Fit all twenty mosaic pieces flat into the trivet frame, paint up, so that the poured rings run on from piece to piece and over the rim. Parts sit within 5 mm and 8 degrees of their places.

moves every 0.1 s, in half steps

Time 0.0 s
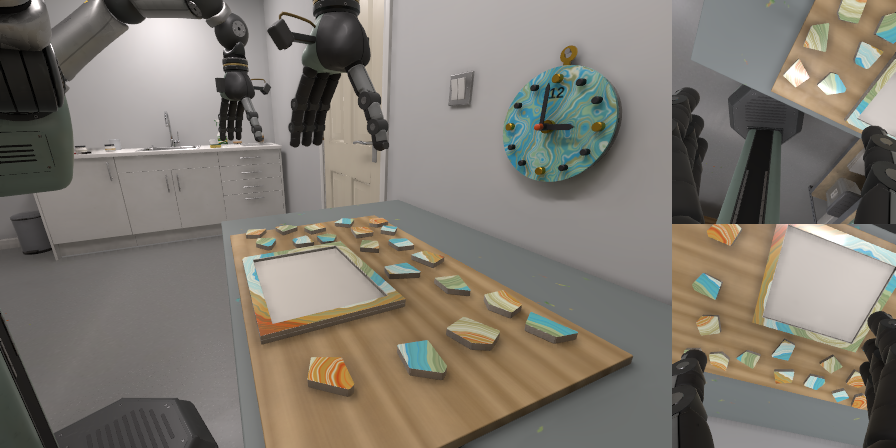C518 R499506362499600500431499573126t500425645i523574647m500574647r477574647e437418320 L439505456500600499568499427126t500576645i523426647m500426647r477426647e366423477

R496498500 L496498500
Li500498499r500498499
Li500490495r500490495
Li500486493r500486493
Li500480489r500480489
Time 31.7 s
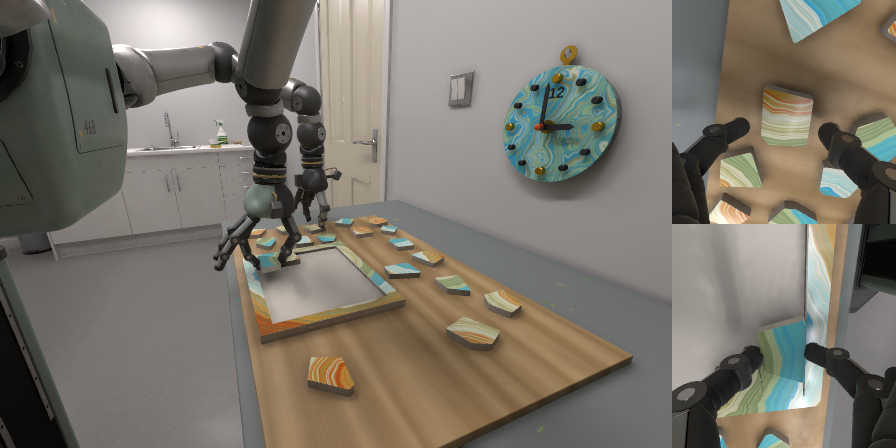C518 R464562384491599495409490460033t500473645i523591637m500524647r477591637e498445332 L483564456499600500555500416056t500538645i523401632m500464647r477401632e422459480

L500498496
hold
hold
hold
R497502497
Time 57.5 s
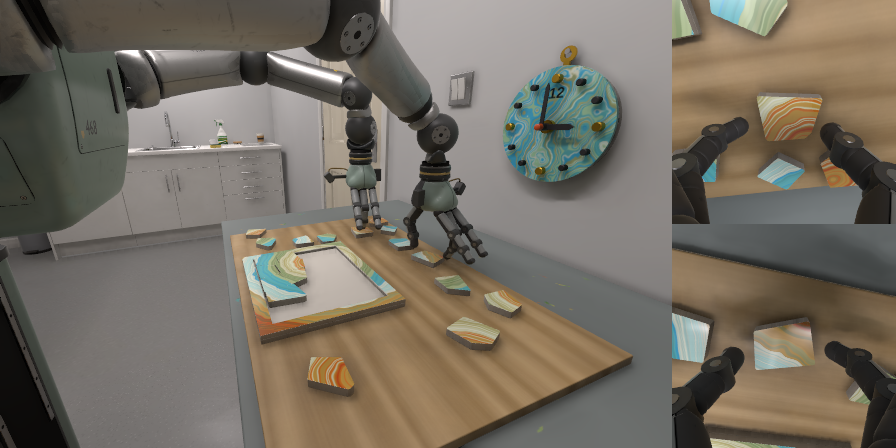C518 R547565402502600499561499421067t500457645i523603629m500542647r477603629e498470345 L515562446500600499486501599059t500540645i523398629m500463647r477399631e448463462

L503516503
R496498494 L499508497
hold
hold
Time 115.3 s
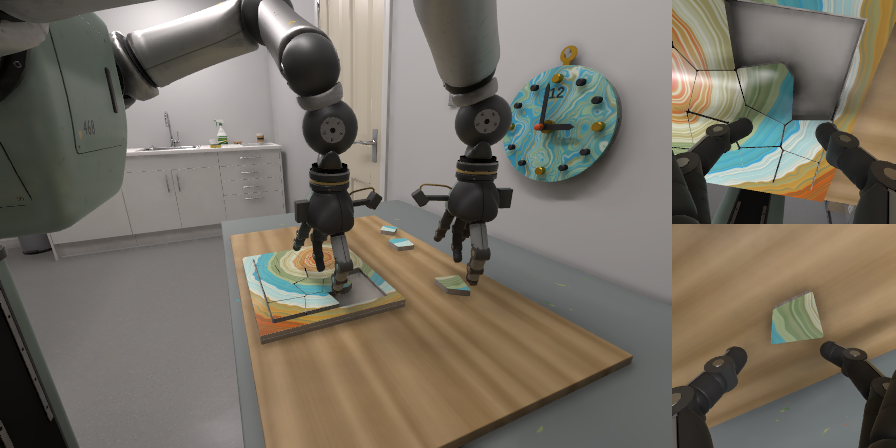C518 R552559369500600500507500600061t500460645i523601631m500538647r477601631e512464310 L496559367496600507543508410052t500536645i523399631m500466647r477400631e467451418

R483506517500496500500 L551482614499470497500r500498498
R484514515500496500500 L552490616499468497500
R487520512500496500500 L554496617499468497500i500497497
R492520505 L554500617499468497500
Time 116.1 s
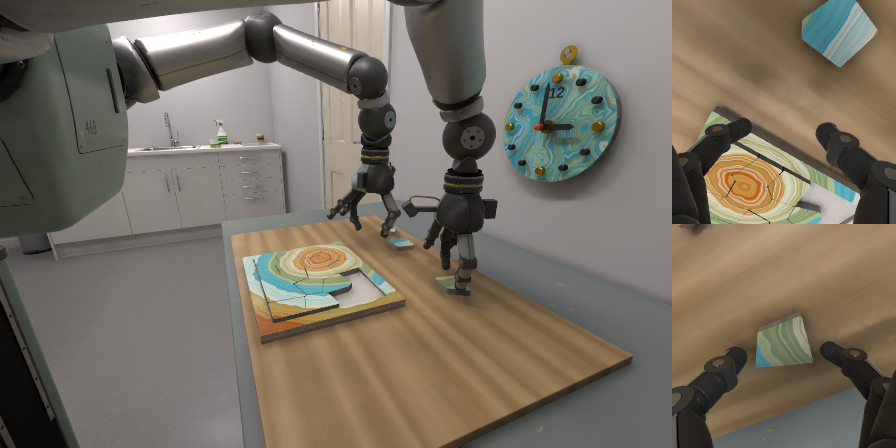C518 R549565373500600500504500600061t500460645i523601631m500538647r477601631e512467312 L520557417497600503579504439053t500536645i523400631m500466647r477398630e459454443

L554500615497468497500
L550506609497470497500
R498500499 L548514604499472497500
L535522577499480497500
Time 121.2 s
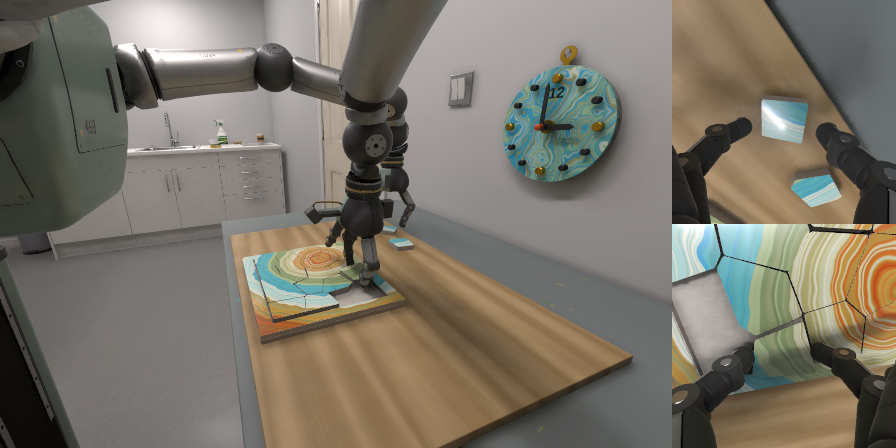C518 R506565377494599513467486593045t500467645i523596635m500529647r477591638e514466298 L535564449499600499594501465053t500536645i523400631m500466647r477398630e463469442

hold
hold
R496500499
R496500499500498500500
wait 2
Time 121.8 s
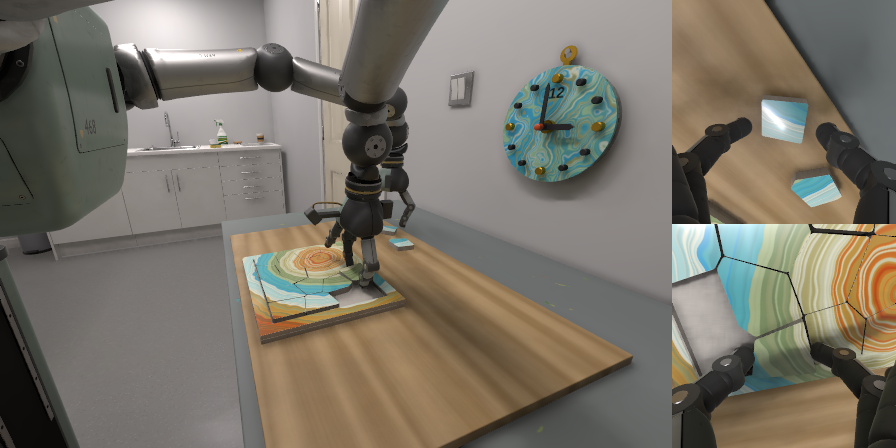C518 R506565377494599513466485593045t500467645i523596635m500529647r477591638e514466298 L535564449499600499594501465053t500536645i523400631m500466647r477398630e463469442

R496498499
hold
hold
hold
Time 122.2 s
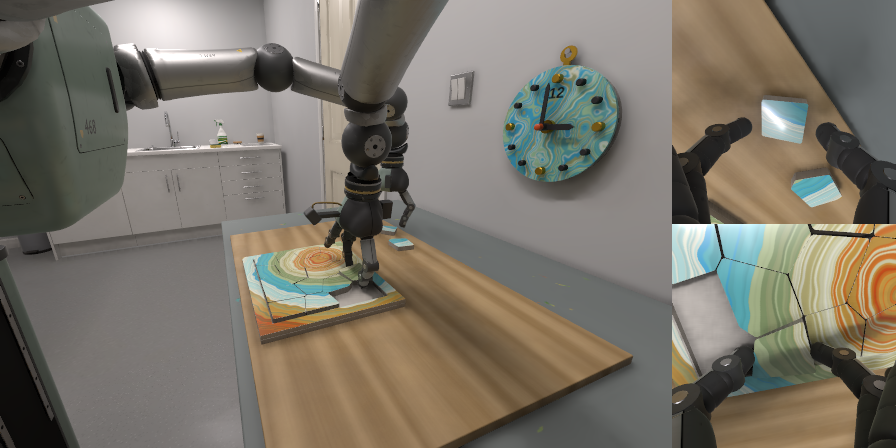C518 R505565377494599513466486593045t500467645i523596635m500529647r477591638e514466298 L535564449499600499594501465053t500536645i523400631m500466647r477398630e463469442

Rt500502499m500497499 L497512497t500496500i500498498m500504500
Rt500499500m500499500 L498524495501498498500t500495500m500505500
Rm500501500 L497520497t500495500m500505500
Rt500499500 L496508499t500495500i500497497m500505500
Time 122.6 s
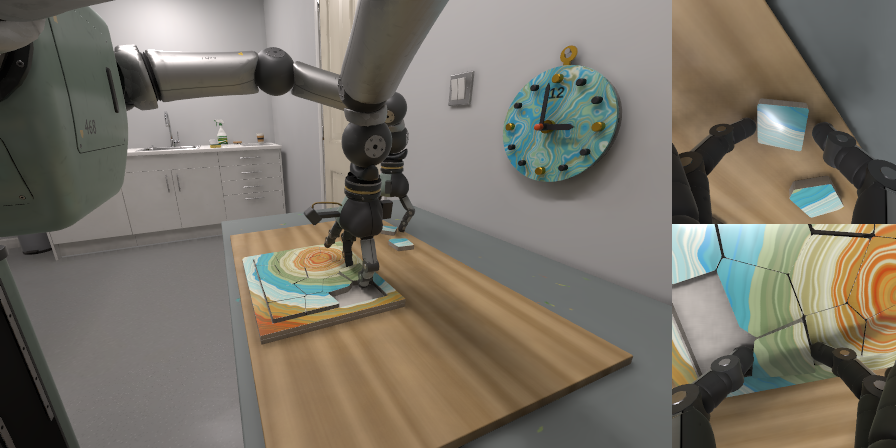C518 R506565377493599513466486593047t500465645i523596635m500530647r477591638e514466298 L535568448500600500594500466045t500532645i523401632m500470647r477398630e463471442

Rt500499500m500501500 Lt500495500m500505500
R499494497500502500500t500497500i500502499m500504500r500503498 Lt500495500m500505500
R501484492i500504497m500505500r500507495 Lt500495500m500505500
R504470478497504501500t500498500i500505496r500509494 L496496499t500498499m500504499
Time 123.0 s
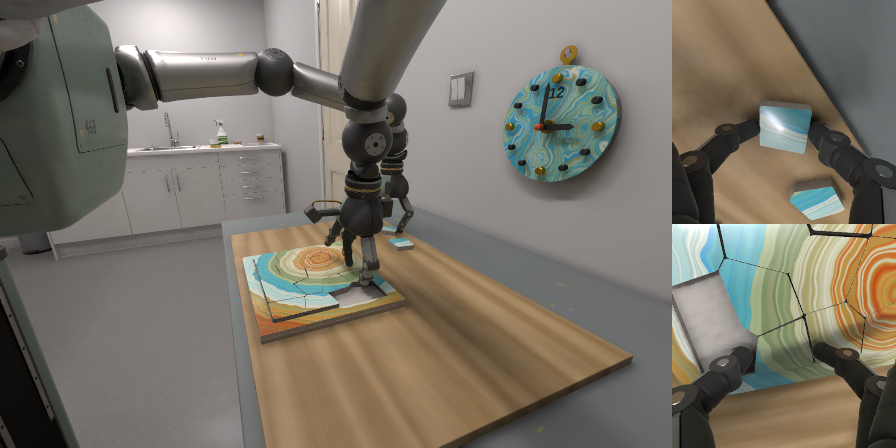C518 R506564376494599513467486593051t500464645i523597634m500533647r477594636e514465297 L535568448500600500594500466037t500528645i523401632m500473647r477398630e463471442

R511452449496510500500r500507494 L496488499t500497499i500499499m500506498r500504503
R519440417496516500500i500503497r500504496e490464425 L496476499t500496499i500501500m500507498r500506505
R528434393494522500500r500503497e483460404 L494464493502498501500i500501501r500506505
R531438381492524499500i500503497r500502498e477468399 L491456484502496501500r500505504
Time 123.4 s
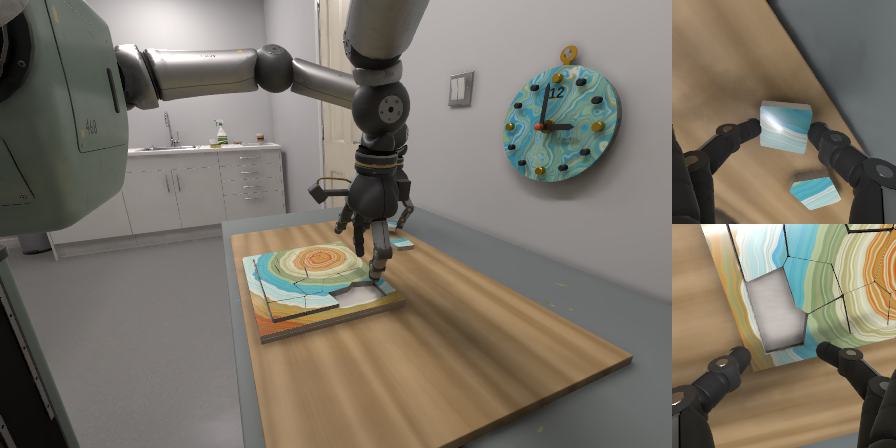C518 R511552360495599510478489597054t500463645i523600632m500535647r477598633e512458282 L535564448499600500594501466036t500528645i523404635m500474647r477403634e463468443

R530456377492524499500e468464404 L483456459499490502500i500499499r500505504
R531474379492524499500i500503497e465470412 L473464436497482503500
R531486379490524498500r500502498e466490414 L465478414496474505500
R531496379490524498500e466504421 L458490396498470506500i500502502
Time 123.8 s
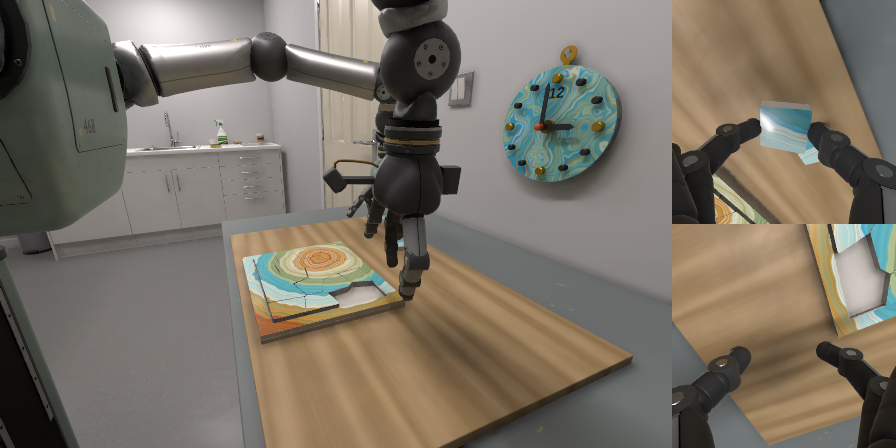C518 R518545333498600505496495600054t500463645i523599632m500535647r477596635e504453260 L530557435497600498598502479036t500528645i523404634m500474647r477407637e461463445

R528500393493522497500i500503498e466494438 L456496387497468507500e503490486
R523498412493518497500e471492453 L455498384497466507500e508488479
R513498443494512498500i500504497e483500472 L454498386497466507500i500501500e511488472
R506498474496506499500r500505496 L455500388497466507500i500499499e513496471
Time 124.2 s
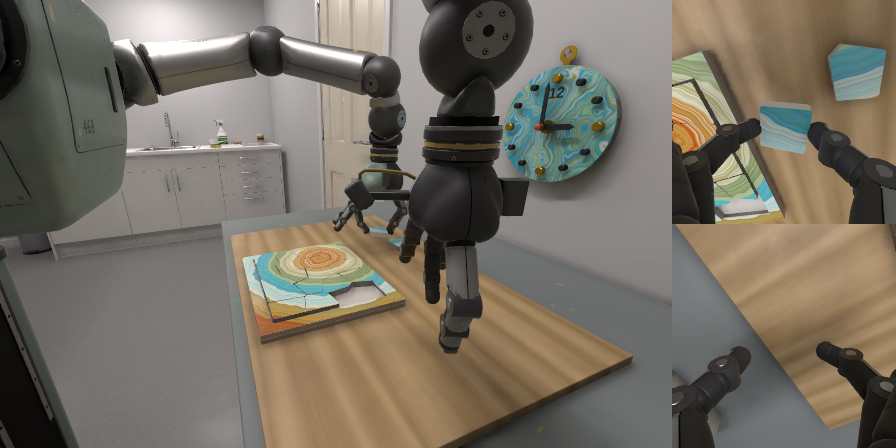C518 R524545314500600501509499600054t500463645i523602630m500535647r477595635e497452247 L521556410493600496600507503036t500528645i523406636m500474647r477408638e462460442

R501498492 L455500388497466507500i500500499e516496463
L455500388499468508500i500503502e518498458
Rr500504496 L455498388499468508500e521510457
Rr500503497 L456498387499466508500e520508452
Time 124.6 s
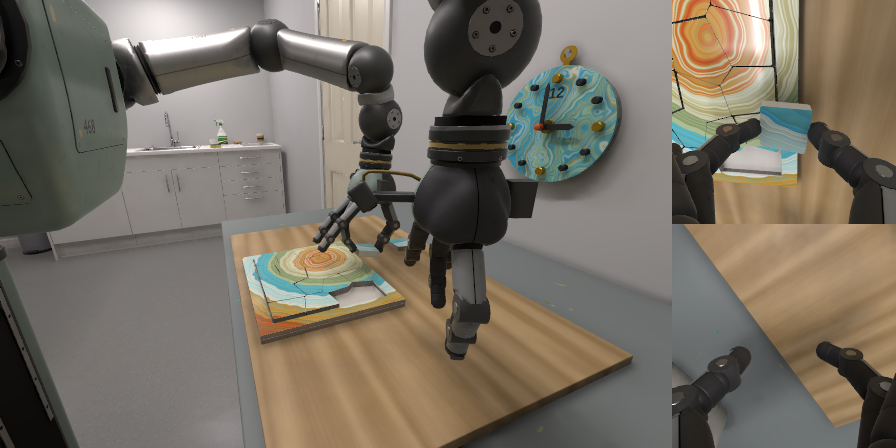C518 R524545313500600500510500599054t500463645i523601630m500535647r477600632e497452247 L512556384489599493595513528036t500528645i523408637m500474647r477408638e465460433

Rr500503497 L459502394500468506500e518502447
L461504401500472506500e517510449
L468510426500478506500e515520461
L477516453500486504500e511520470
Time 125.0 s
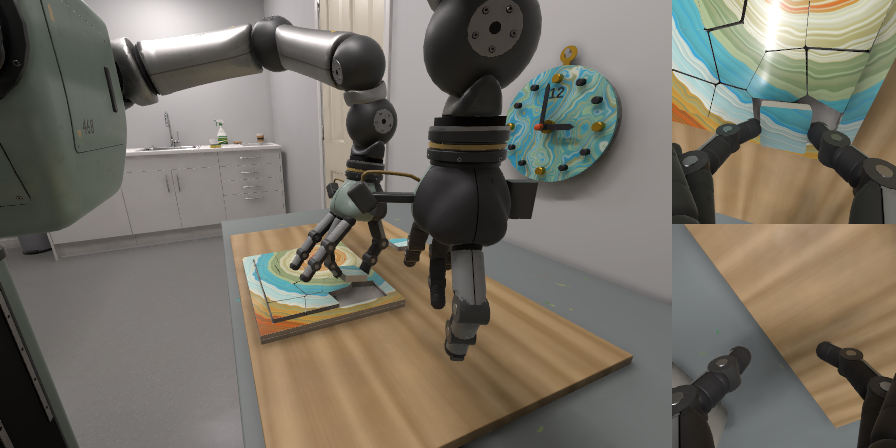C518 R524545313500600500510500599054t500463645i523601630m500535647r477599632e497452247 L504558364485599491587517547036t500528645i523409638m500474647r477408638e469462423

L490514477499492502500
L496510494
hold
hold
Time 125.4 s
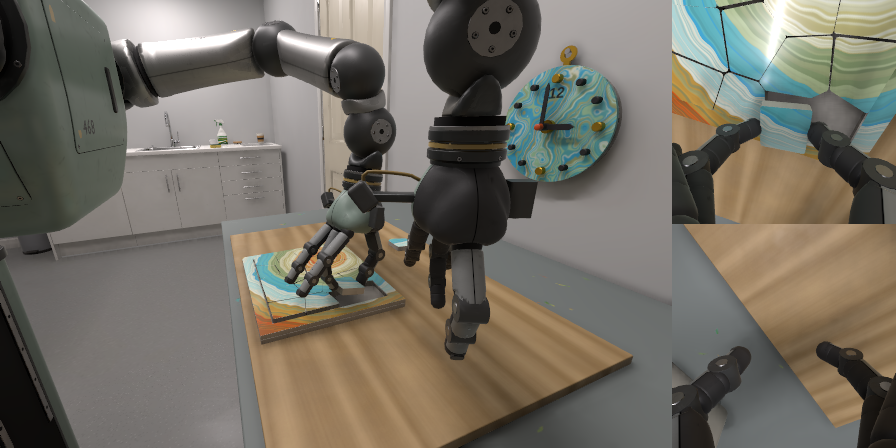C518 R524545313500600500510500599054t500463645i523601630m500535647r477599632e497452247 L503561360485598491585518550036t500528645i523409638m500474647r477408638e470464421

L497498501
hold
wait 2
L497498503
R497498503 L499500504
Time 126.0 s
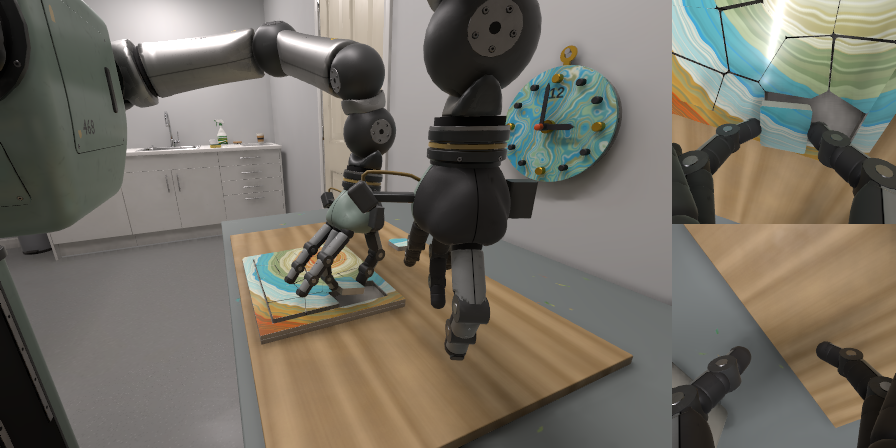C518 R524545313500600500510500599054t500463645i523601630m500535647r477599632e497452247 L503561361485598490585518550036t500528645i523409638m500474647r477408638e470464422

hold
L497498501
hold
hold
L495502502
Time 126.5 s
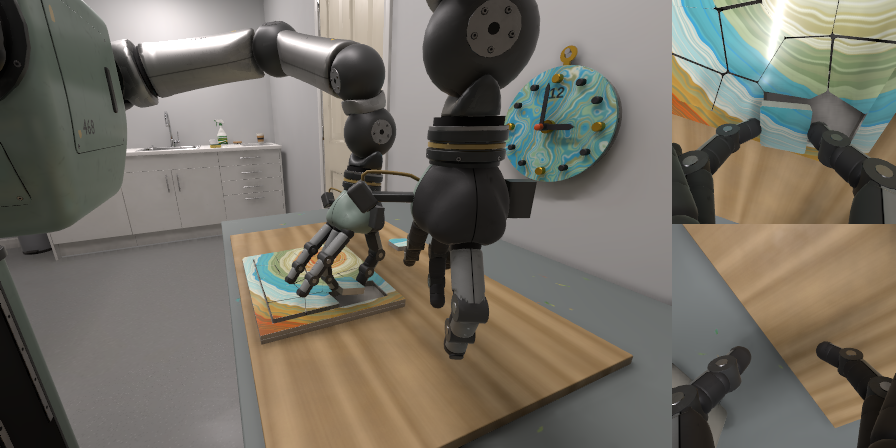C518 R524545313500600500510500599054t500463645i523601630m500535647r477599632e497452247 L503561361485598490585518550036t500528645i523409638m500474647r477408638e470464422

L495508502501500498500
L496512500
L498510499
L497508501
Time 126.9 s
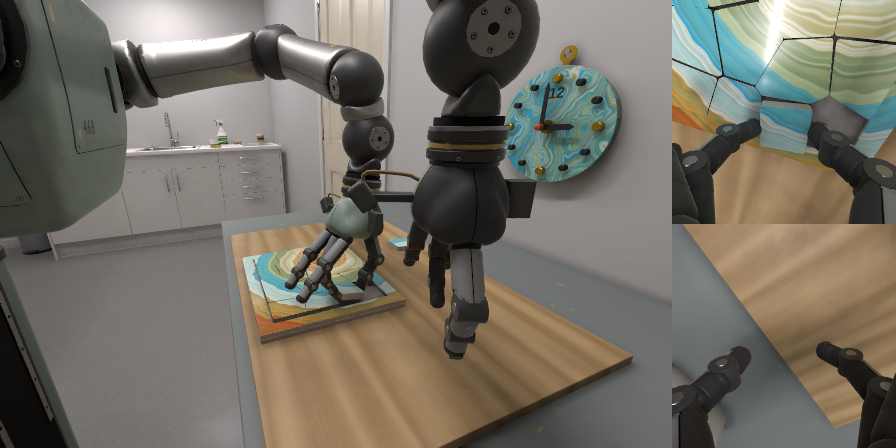C518 R524545313500600500510500599054t500463645i523601630m500535647r477599632e497452247 L503563361485599491585517550036t500528645i523409638m500474647r477408638e470465422

L497506501
hold
L497500501
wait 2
L496500500t500497499m500504499
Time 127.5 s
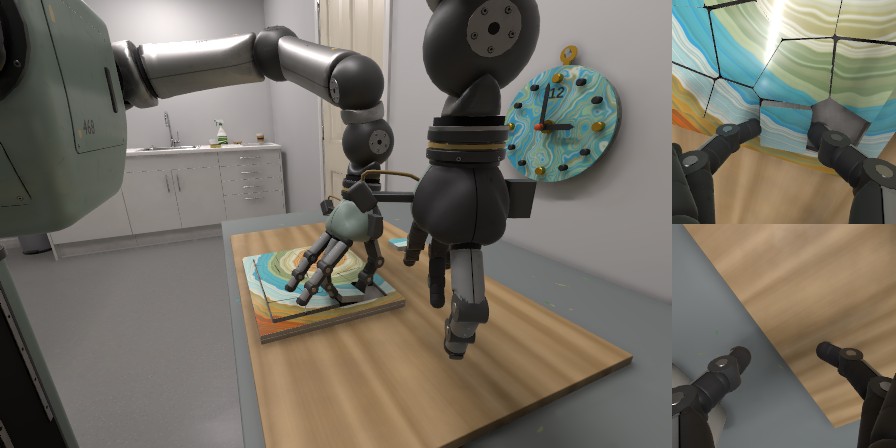C518 R524545313500600500510500599054t500463645i523601630m500535647r477599632e497452247 L503564361486599491585517550036t500528645i523409638m500474647r477408638e470466422

L496502500t500499500m500501500
L496500500502502501500t500501500m500499500
hold
L497496501500500500500t500501500m500499500
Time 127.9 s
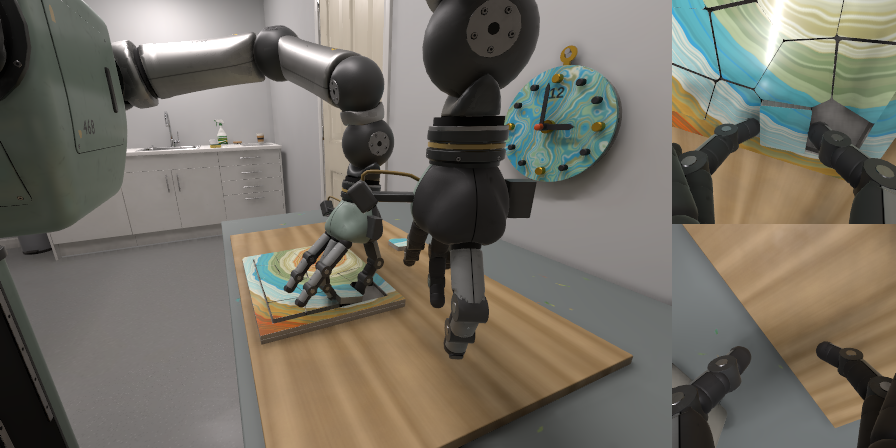C518 R524545313500600500510500599054t500463645i523601630m500535647r477599632e497452247 L502565361485599492585517549039t500529645i523409638m500473647r477408638e470466421

L499496504t500502500
L500488511t500504500i500495497m500496500r500496497
L507482520501502498500t500507500i500492494m500493500r500493494
L523474545501506496500t500509500i500492494m500490500r500492494
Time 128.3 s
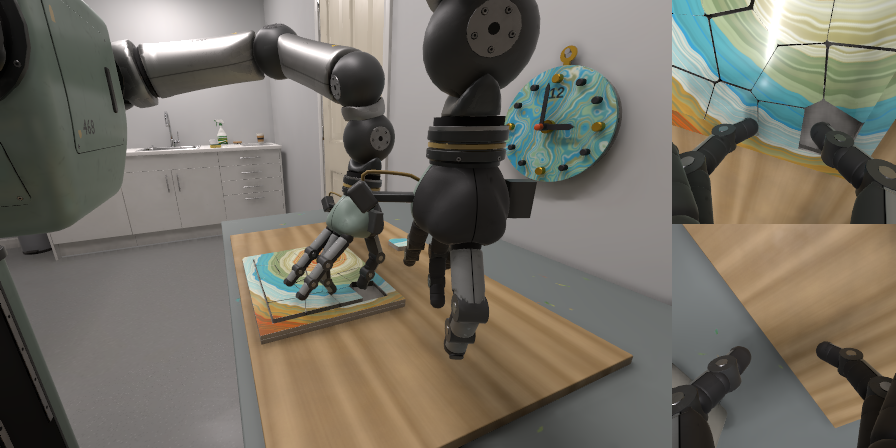C518 R524545313500600500510500599054t500463645i523601630m500535647r477599632e497452247 L504562363485599492585517549045t500532645i523404635m500470647r477405635e470465422

L537468570502508494500t500507500r500494495
L550470594500510494500r500496497
L558480606501512492500i500496497r500498498
L560490611503512493500
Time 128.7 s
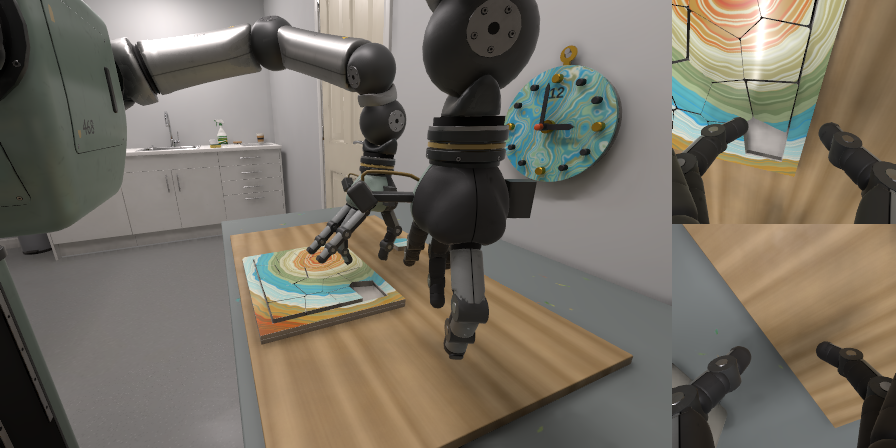C518 R524545313500600500510500599054t500463645i523601630m500535647r477599632e497452247 L514557381489599493590512543059t500539645i523400631m500462647r477398630e467460430

L561496609504512491500r500499499
L561498609504512491500i500498498
L561498609504512491500e499498502
L558506606505512491500
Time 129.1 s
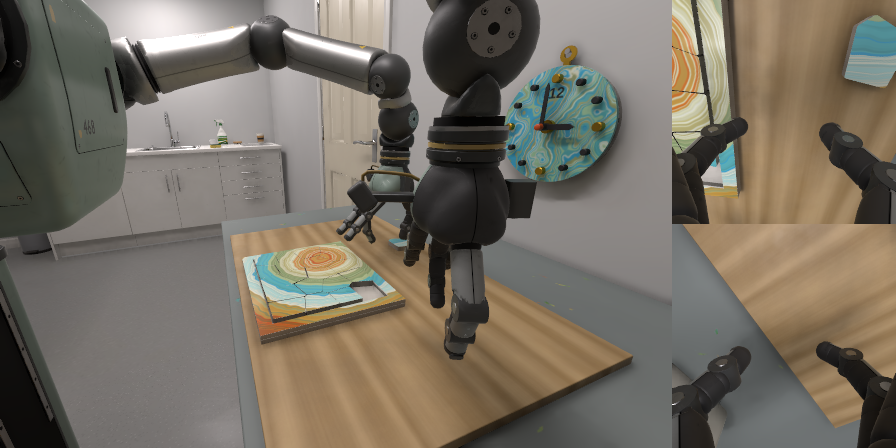C518 R524545313500600500510500599054t500463645i523601630m500535647r477599632e497452247 L528557405495600496594506535059t500539645i523400631m500462647r477397629e465458433

L553514597505510491500i500497497
L540522575503508493500e510536495
L526528549502506494500e510540495
L512526526e510532491
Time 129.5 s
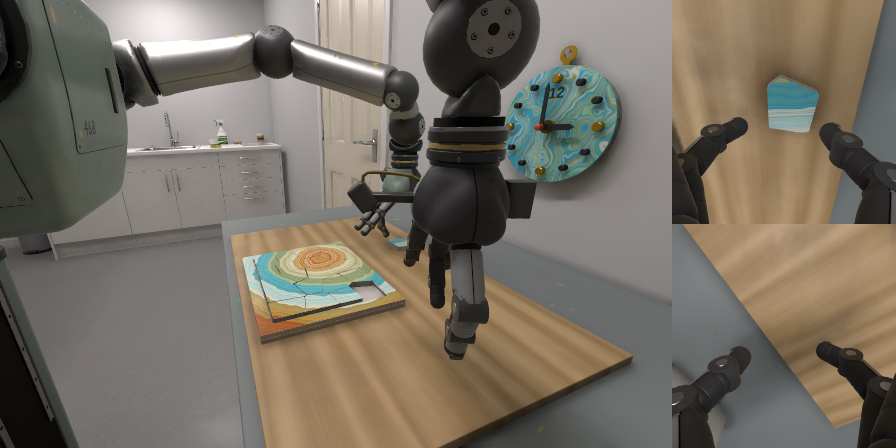C518 R524545313500600500510500599054t500463645i523601630m500535647r477599632e497452247 L538562422499600499596501529059t500539645i523400631m500462647r477397629e467464432

L501518509e507522492
hold
R497498501 L496502500
hold
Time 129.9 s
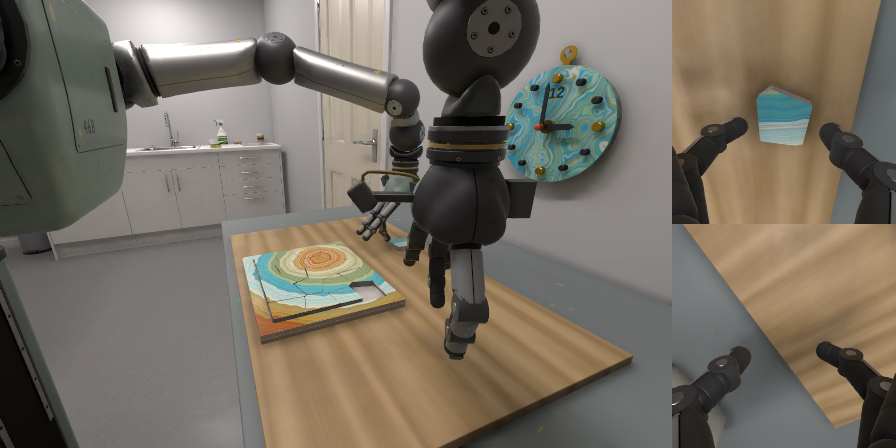C518 R524545313500600500510500599054t500463645i523601630m500535647r477599632e497452247 L538564423500600499596500528059t500539645i523400631m500462647r477397629e467466432

hold
L496512499t500498500i500498498m500502500
L496522499t500495500m500505500
L496518500
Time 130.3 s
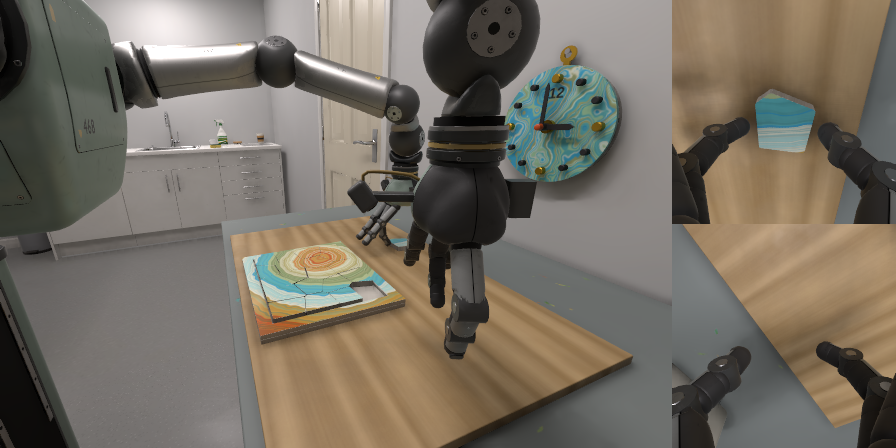C518 R524545313500600500510500599054t500463645i523601630m500535647r477599632e497452247 L538567423500600499596501528054t500537645i523400632m500465647r477397629e467468432

L497508501498502499500t500495500m500505500
Lt500495500m500505500
L497498501500500500500t500495500m500505500
Lt500495500m500506500
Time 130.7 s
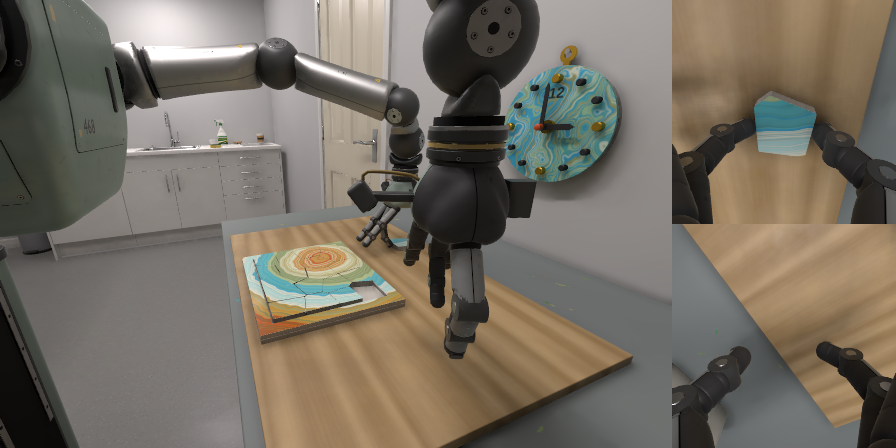C518 R524545313500600500510500599054t500463645i523601630m500535647r477599632e497452247 L538568423499600499596501528044t500532645i523400632m500470647r477397629e468469432

L496496500t500495500m500506500
L496490500t500497499i500498498m500505499r500501501
L496478500t500497499i500501500m500506498r500505504
L494466498i500501501r500506505
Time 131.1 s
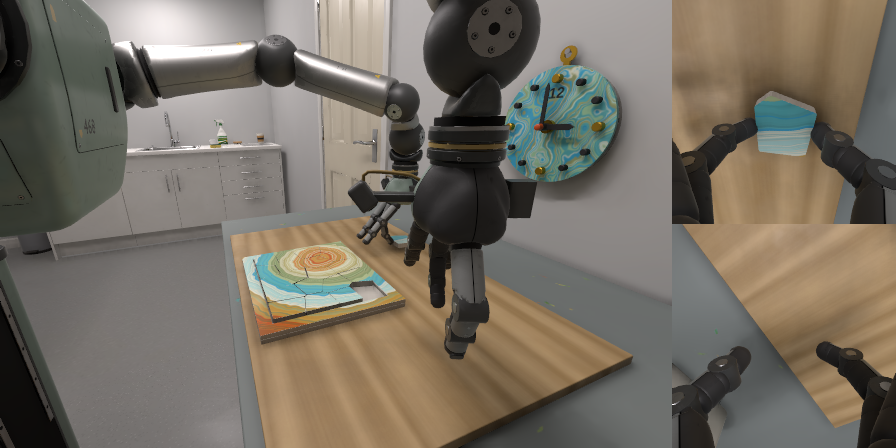C518 R524545313500600500510500599054t500463645i523601630m500535647r477599632e497452247 L538565423500600499596501528042t500531645i523403634m500471647r477400631e467467432

L491460490i500501501r500506505
L482460469499498502500t500496499m500504499r500506505
L472464444499494502500
L460476420499492502500
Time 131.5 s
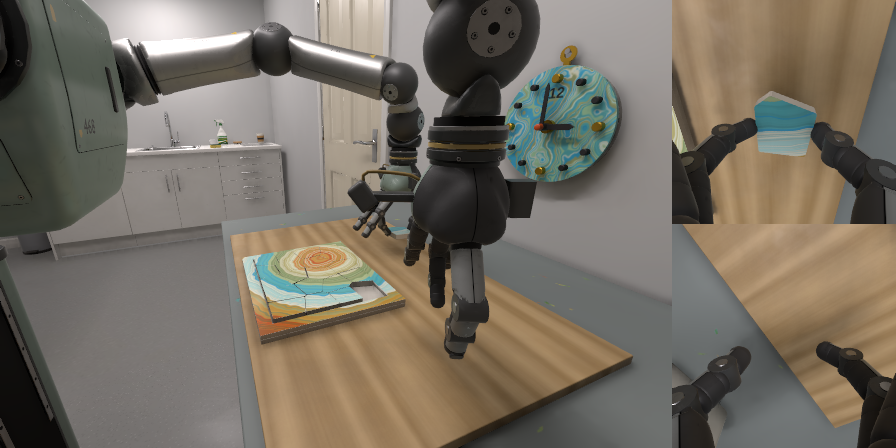C518 R524545313500600500510500599054t500463645i523601630m500535647r477599632e497452247 L534557414499600499595501531043t500531645i523403634m500471647r477406636e466462433

L452490402499492504500i500501501m500505499
L449496397499492504500
L449498393499492504500
L447498392499492504500
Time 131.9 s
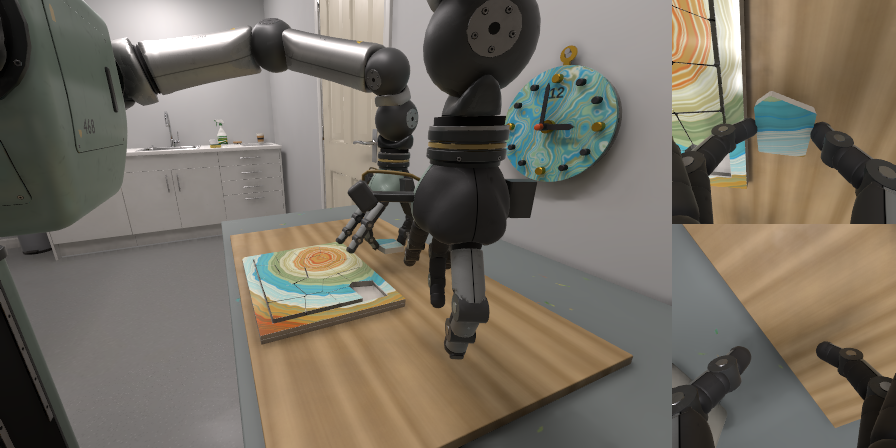C518 R524545313500600500510500599054t500463645i523601630m500535647r477599632e497452247 L524557391496600498593504536042t500531645i523404635m500471647r477407637e466460431

L448500395497492503500
L449502399497492503500
L455506412499494504500e513506454
L466510431499496504500e511508459
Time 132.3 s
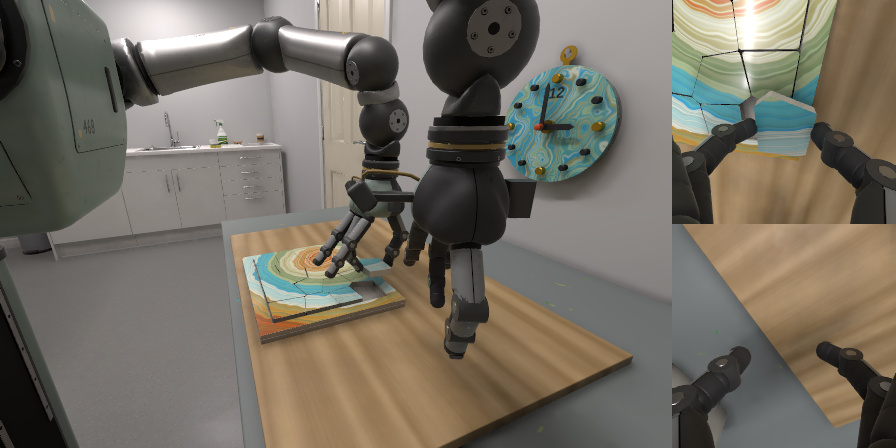C518 R524545313500600500510500599054t500463645i523601630m500535647r477599632e497452247 L514558370494600497591507541042t500531645i523404635m500471647r477407637e469462423

L476514457499496504500
L488514480
L493510495
L497504501
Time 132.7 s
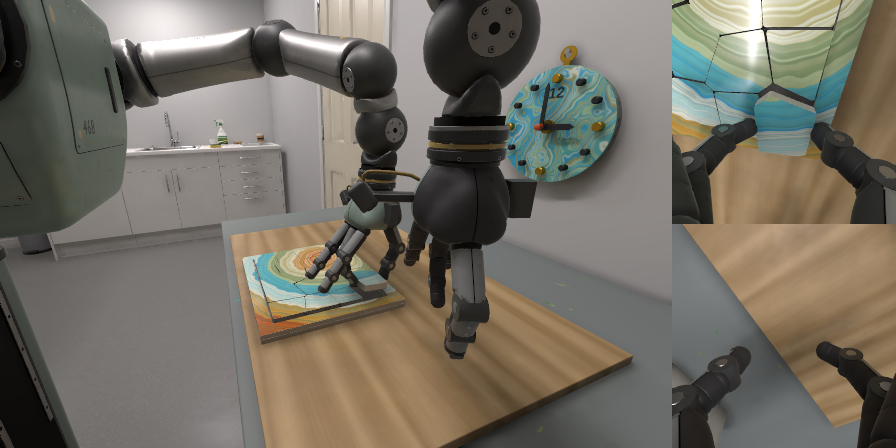C518 R524545313500600500510500599054t500463645i523601630m500535647r477599632e497452248 L512561365493600496590508543042t500531645i523404635m500471647r477407637e470464420

L497500501
hold
hold
L497500503
L495504502
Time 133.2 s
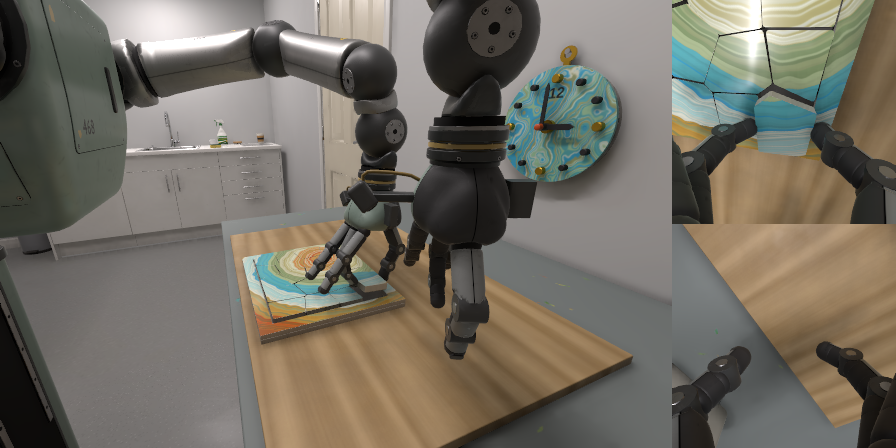C518 R524545313500600500510500599054t500463645i523601630m500535647r477599632e497452247 L512561366493600496590508542042t500531645i523404635m500471647r477407637e470464420

L495506502
L497506503
L497504501
L497504501
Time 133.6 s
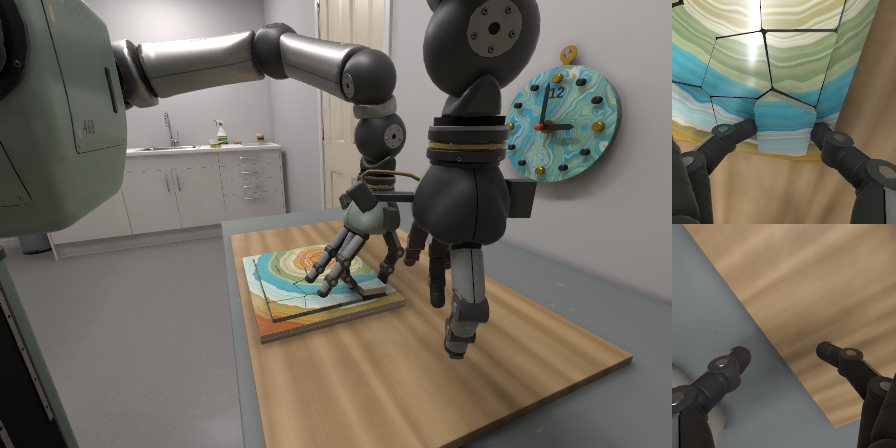C518 R524545313500600500510500599054t500463645i523601630m500535647r477599632e497452247 L512563366493600496590508542042t500531645i523404635m500471647r477407637e470465420

hold
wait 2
L497500501t500498500m500503500
Lt500501500m500501500
L499500502m500499500
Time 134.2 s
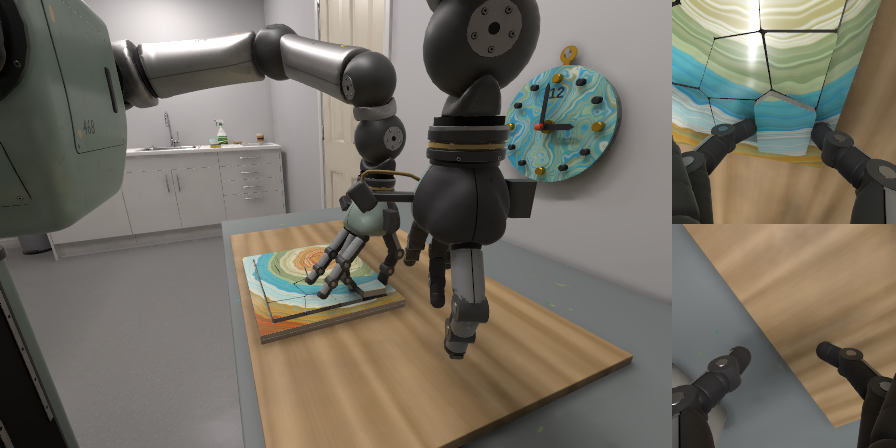C518 R524545313500600500510500599054t500463645i523601630m500535647r477599632e497452247 L512564366493600496590508543043t500531645i523404635m500470647r477407637e470466420

Lt500501500
Lt500501500m500499500
L496494500t500503500i500498498m500497500r500497498
L493484508t500506500i500496496m500493500r500494495
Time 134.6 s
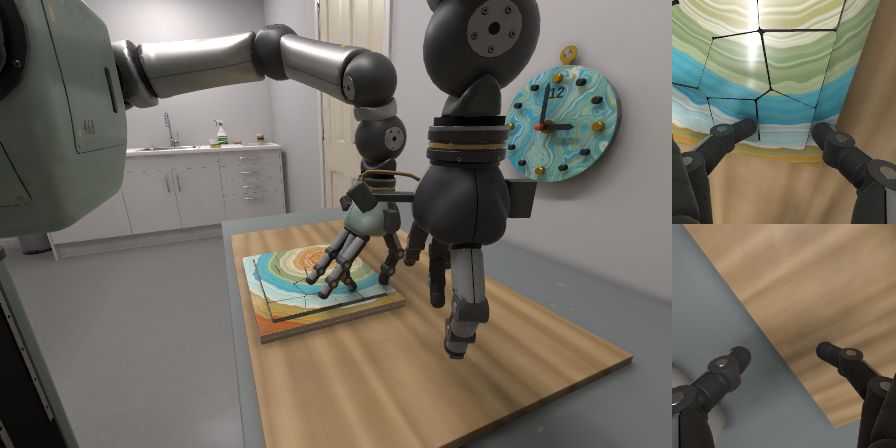C518 R524545313500600500510500599054t500463645i523601630m500535647r477599632e497452247 L512563366493600496590508542046t500533645i523404635m500469647r477406636e470466420

L488472521501498498500t500506500r500493494
L473456548503494499500i500493494r500496497e480452542
L457442573503490499500i500494495r500494495e465438568
L445436594501488498500i500494495r500496496e452448593
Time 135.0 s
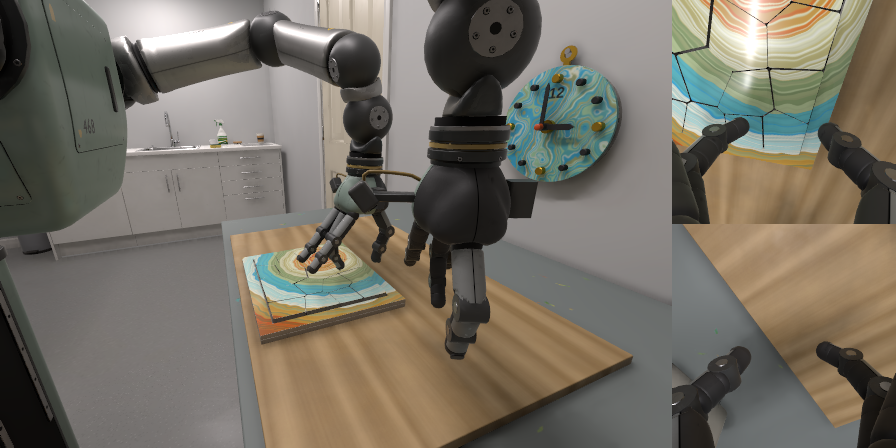C518 R524545313500600500510500599054t500463645i523601630m500535647r477599632e497452248 L507555375494600497588506546057t500538645i523401633m500463647r477401632e466457430

L438440607501486498500r500497497e438448600
L438458611503484499500e431448591
L436474610503484499500e428466588
L437488609502486501500e428492588
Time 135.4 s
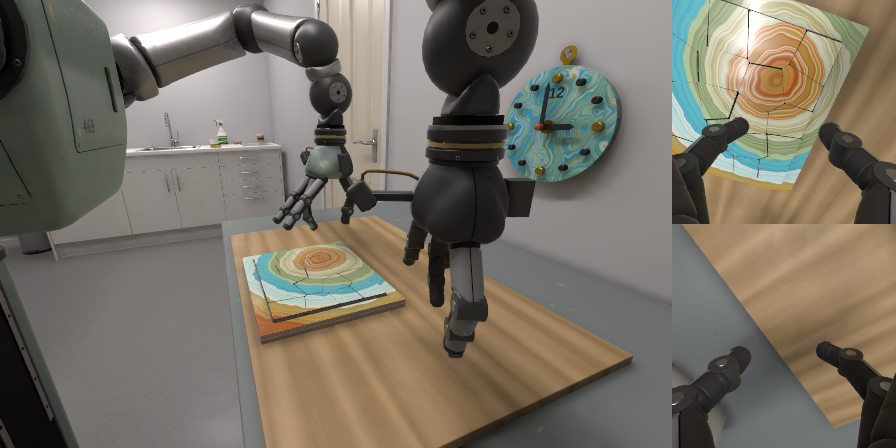C518 R524545313500600500510500599054t500463645i523601630m500535647r477599632e497452247 L494545398497600498583504556058t500538645i523398630m500463647r477398629e450447452

L438494611503486499500e421502588
L437498613503486499500e415504583
L437498609501486498500e409508574
L437500609503484499500e405512569
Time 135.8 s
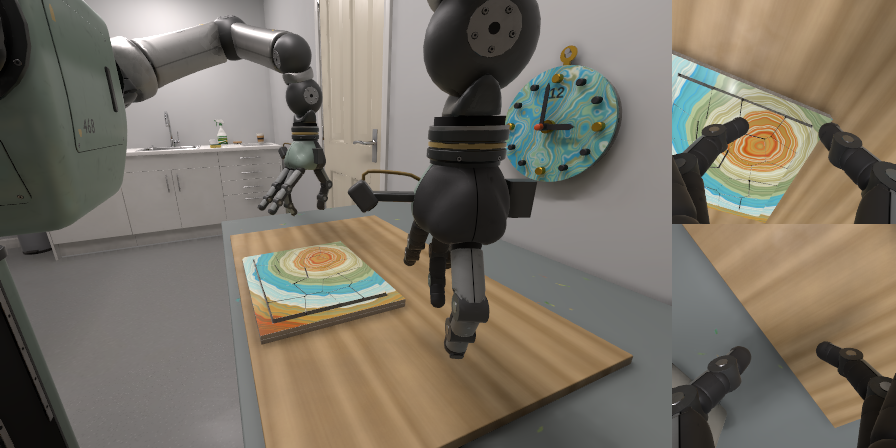C518 R524545313500600500510500599054t500463645i523601630m500535647r477599632e497452247 L480545423498600498576502565058t500538645i523398629m500463647r477398629e431447471

L440498606503484499500e405516558
L447498593503488499500e410518549
L456500575503490499500e429518535
L472500549503494499500e454510521
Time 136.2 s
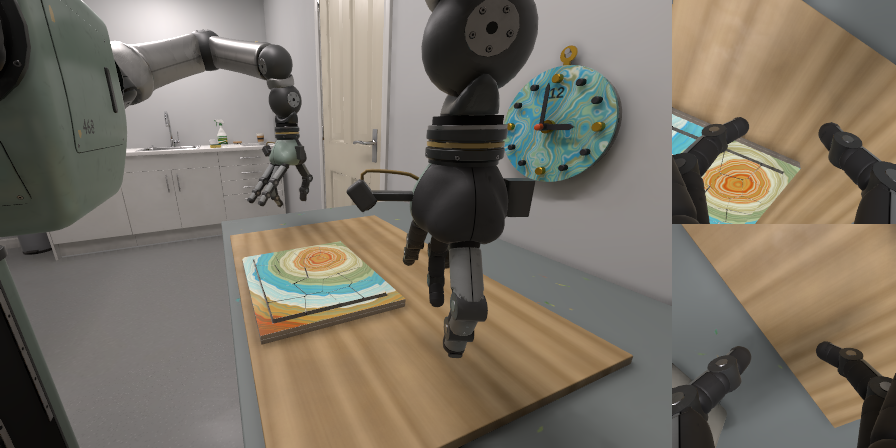C518 R524545313500600500510500599054t500463645i523601630m500535647r477599632e497452247 L469545443500600499569501572058t500538645i523398629m500463647r477398629e411451482

L487498523503496499500
L495498507
hold
L498498499
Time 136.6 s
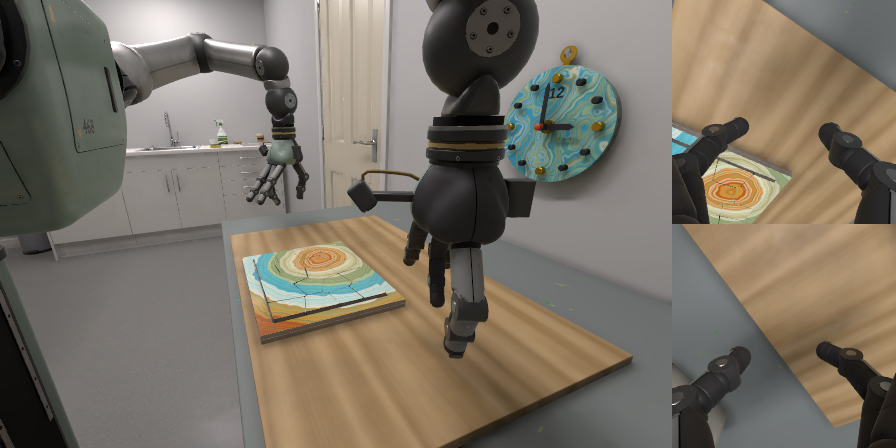C518 R524545313500600500510500599054t500463645i523601630m500535647r477599632e497452247 L467545446500600500568500573058t500538645i523398629m500463647r477398629e408452483

hold
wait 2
L499498497
hold
L499500497
